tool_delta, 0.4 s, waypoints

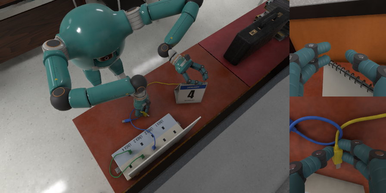R 9 822 340, 9 99 -12, 51 6 86, 7, tips 0 -13 144, 12 8 146, -12 13 146. L 289 682 450, 74 14 -65, -67 15 -73, 22, tips 0 20 145, 12 -19 146, -12 -19 147. Base. Camera 844, 2 89 46, 100 -2 0

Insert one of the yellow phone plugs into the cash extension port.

R535441374500450503493t500526485i500479489m500478489 L500500500t500501500i500499500m500499500 B500500500
